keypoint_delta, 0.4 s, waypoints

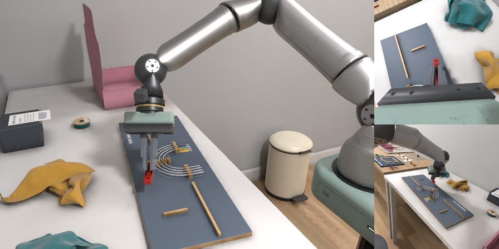R -91 415 639, -1 83 -55, -100 0 2, 7. Camera 1329, 0 44 90, 100 1 0

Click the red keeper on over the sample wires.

R532495528434498504451498521
